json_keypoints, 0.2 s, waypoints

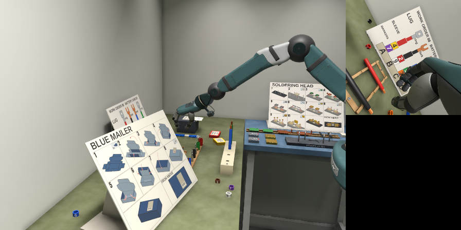R 766 -40 958, 27 -29 -92, 93 32 17, 22, tips 15 29 125, 24 65 125, 6 66 126. Base. Camera 274 1157 1339, 40 -88 -25, -91 -41 0
{"arm": {"points": [734.4, -5.2, 1068.1, 746.8, -46.7, 954.2, 786.0, -33.4, 961.4], "thumb": [14.8, 28.5, 124.5], "index": [24.1, 65.5, 125.5], "middle": [6.1, 65.7, 125.7]}, "base": [0.0, 0.0, 0.000]}

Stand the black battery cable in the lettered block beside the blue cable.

{"arm": {"points": [773.9, -7.4, 1053.2, 775.4, -37.7, 935.3, 815.7, -28.3, 940.8], "thumb": [14.8, 28.0, 124.9], "index": [24.1, 65.4, 125.5], "middle": [6.1, 65.9, 125.0]}}
